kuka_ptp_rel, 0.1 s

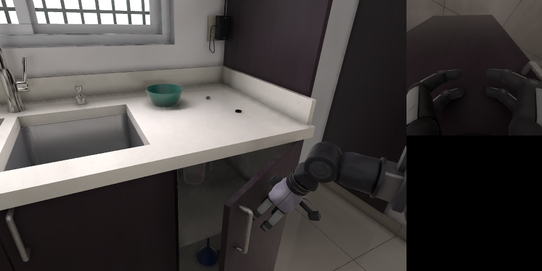R joints 13 3 14 -3 -63 -83, 640 -147 755, 43 -14 -89, 32 95 0, 39, tips 18 -28 130, 18 28 131, -18 28 131, -18 -28 130. Torso joints 645. Camera 636 417 1260, 29 -85 -44, -94 -33 3

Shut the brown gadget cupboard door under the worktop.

PTP_REL {A1 -0.36, A2 -0.1, A3 -0.1, A4 -1.28, A5 1.79, A6 1.92}
GRIP(39.8)
